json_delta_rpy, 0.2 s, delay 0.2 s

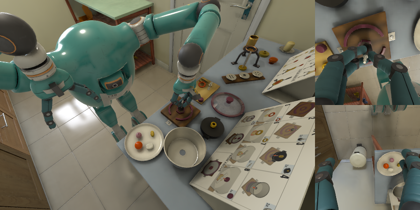R 302 -216 1074, 0 0 -100, 0 100 0, 126, tips 0 -75 146, 12 74 147, -12 74 147. L 464 123 943, -4 0 -100, -32 -95 2, 0, tips 0 9 145, 12 -9 147, -12 -5 145. Base. Camera 683 -198 1422, -47 40 -79, 69 72 -5

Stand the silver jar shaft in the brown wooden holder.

{"left": {"position": {"x": -2.3, "y": 1.0, "z": -4.2}, "rotation": {"roll": 0.4, "pitch": -0.4, "yaw": 0.2}}}
